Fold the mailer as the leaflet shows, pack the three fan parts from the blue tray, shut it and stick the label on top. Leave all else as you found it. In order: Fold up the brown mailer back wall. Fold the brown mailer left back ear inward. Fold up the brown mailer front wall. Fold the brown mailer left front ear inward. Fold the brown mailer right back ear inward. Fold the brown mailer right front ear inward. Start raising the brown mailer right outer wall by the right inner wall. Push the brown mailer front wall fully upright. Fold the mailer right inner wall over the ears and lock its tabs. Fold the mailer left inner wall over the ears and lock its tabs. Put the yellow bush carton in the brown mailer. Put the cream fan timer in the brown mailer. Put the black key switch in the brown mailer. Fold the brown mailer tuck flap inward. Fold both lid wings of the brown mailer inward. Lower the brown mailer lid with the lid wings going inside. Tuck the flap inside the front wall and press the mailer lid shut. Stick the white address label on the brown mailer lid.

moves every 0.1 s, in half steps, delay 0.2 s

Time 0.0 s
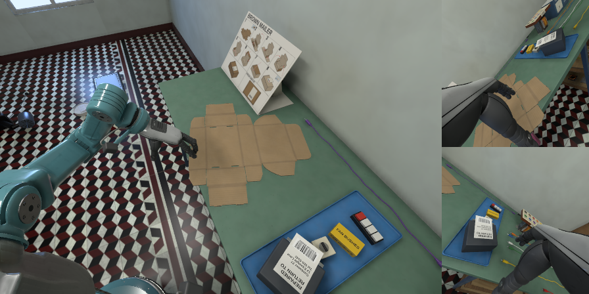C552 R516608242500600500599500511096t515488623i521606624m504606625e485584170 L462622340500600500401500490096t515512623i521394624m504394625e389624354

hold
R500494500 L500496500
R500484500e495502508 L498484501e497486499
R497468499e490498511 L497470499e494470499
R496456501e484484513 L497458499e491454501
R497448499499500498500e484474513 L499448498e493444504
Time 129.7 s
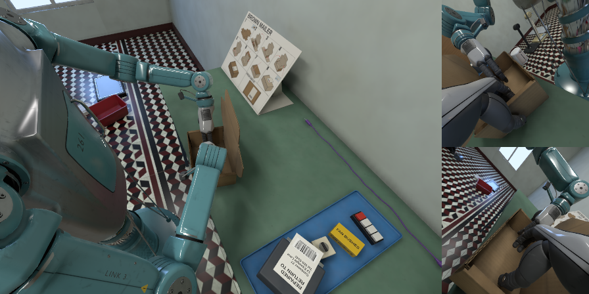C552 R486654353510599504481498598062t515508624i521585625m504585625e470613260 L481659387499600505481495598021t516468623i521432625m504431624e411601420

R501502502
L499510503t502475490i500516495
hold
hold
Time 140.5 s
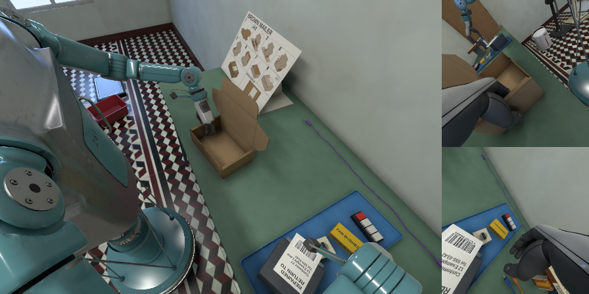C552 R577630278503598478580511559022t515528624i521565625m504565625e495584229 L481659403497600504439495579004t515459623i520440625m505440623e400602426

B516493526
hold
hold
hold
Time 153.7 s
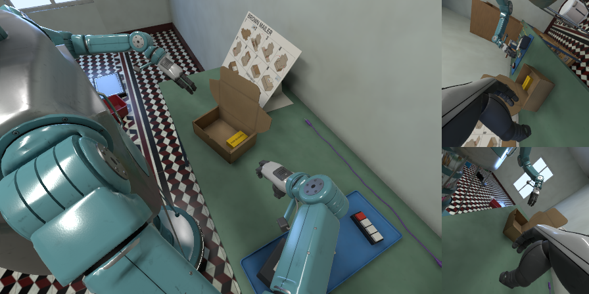C552 R535638320505598520451486586055t515512624i521582625m504582625e506587235 L461628427543589514434521572055t515488624i521418625m504418625e356587435

R575500420490514499500
R575500420492514498500
R573502421492514498500
R568514425492512498500
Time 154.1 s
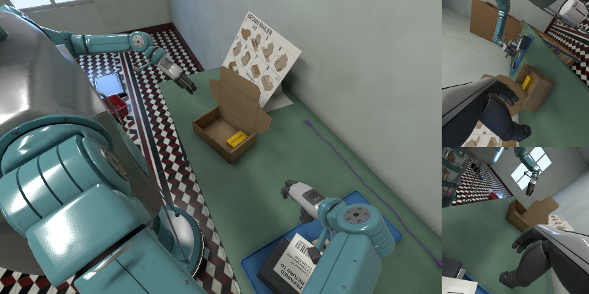C552 R552638301508599513461491592055t515512624i521582625m504582625e506581232 L461628427543589514434521572055t515488624i521418625m504418625e356587435

R563532432489510498500
R552546445489510498500
R538550459492508498500
R522538476494504499500
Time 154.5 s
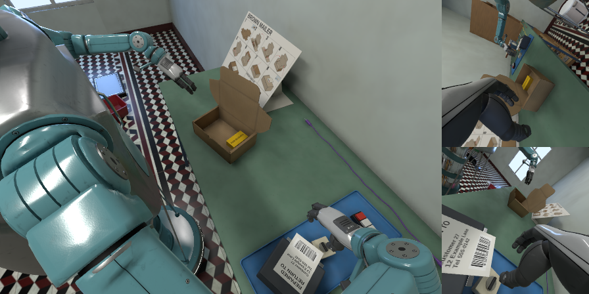C552 R564644288509599506468498595055t515512624i521582625m504582625e508583235 L462628427543589514434521572055t515488624i521418625m504418625e356587435

R510520489
hold
hold
hold
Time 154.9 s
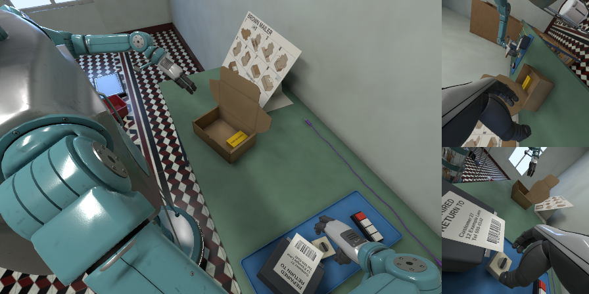C552 R566648285509599504468499595055t515512624i521582625m504582625e509585237 L461628427543589514434521572055t515488624i521418625m504418625e356587435

hold
R502512499499502498500t500497500i500502500m500503500
R502526499499504498500t500495500i500505500m500505500
R500538500
R500540500
R500538500
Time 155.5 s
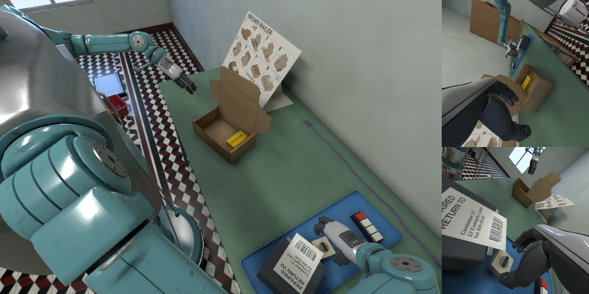C552 R567653285510599503470500595063t515508624i521586626m504586625e509587239 L461628427543589514434521572055t515488624i521418625m504418625e356587435

R500532500
R500518500
hold
hold
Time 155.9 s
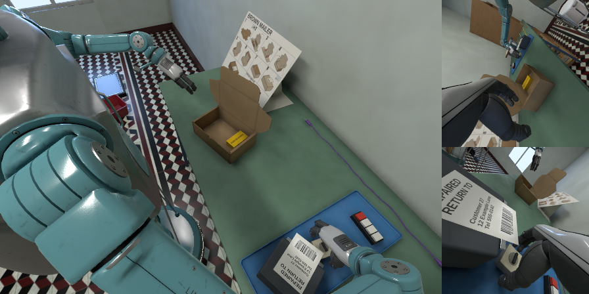C552 R567659285510599503470500595064t515507624i521587625m504586625e509590242 L461628427543589514434521572055t515488624i521418625m504418625e356587435

hold
R500500500
hold
R499500498
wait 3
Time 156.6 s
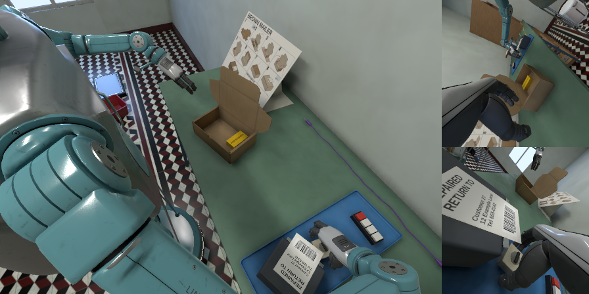C552 R567659285510599503470500595064t515507624i521587625m504586625e508590241 L461628427543589514434521572055t515488624i521418625m504418625e356587435

Rt500506500i500495500m500494500
Rt500512500i500489500m500489500
Rt500512500i500488500m500488500
Rt500511500i500488500m500489500
Rt500501500i499500500m500500499
Rt501505499i499499499m500500499
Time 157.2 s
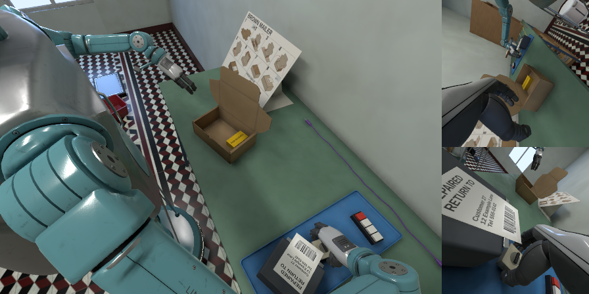C552 R567659285510599503470500595045t515517625i521577626m504576626e508590241 L461628427543589514434521572055t515488624i521418625m504418625e356587435

Rt501510498i500497499m500499499
hold
R500486500t500510498i500493499m500495499
R500462500t500509499i500492499m500494499
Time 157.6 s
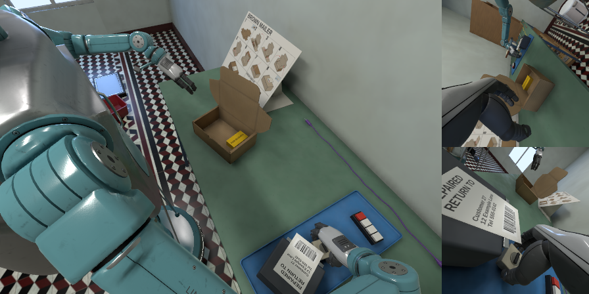C552 R567659285510599503470500595044t516518624i521577625m504577625e508590241 L461628427543589514434521572055t515488624i521418625m504418625e356587435

R500446500
R500440500e503464475
R500452500
R500476500
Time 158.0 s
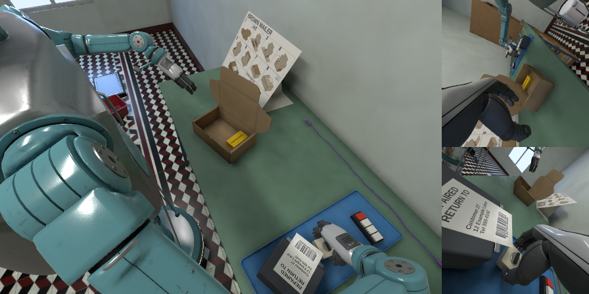C552 R566651285510599503470500595044t515517624i521576625m504576625e508585237 L461628427543589514434521572055t515488624i521418625m504418625e356587435

R498496501501500502500t500511498i500494499m500497499
R500500500
hold
R500494500
